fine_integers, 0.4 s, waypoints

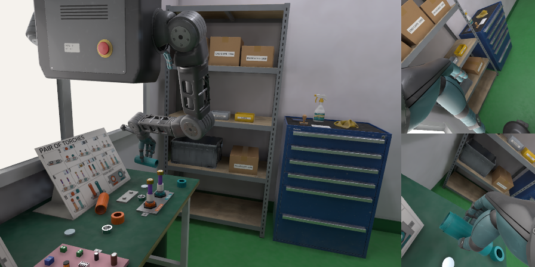R 416 72 130, -7 2 -100, 99 -7 -7, 35, tips 15 20 124, 24 70 126, 6 70 125, -10 43 56. L 680 99 588, 0 1 -100, -82 58 0, 96, tips 15 12 123, 21 -106 124, 4 -106 125, -13 -107 122. Base. Camera -742 -505 563, 94 24 -22, 26 -97 4
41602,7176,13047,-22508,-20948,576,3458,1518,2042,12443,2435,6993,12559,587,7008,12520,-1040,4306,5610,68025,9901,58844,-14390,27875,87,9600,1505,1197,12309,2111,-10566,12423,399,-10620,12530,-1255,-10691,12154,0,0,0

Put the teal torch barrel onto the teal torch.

39527,4517,16270,-18645,-18676,3453,1946,1720,4747,11643,2232,5474,12153,587,5613,12021,-1036,4225,5662,68027,9876,58832,-14390,27875,91,9600,1503,1197,12309,2112,-10565,12424,399,-10619,12530,-1257,-10691,12154,0,3,-2
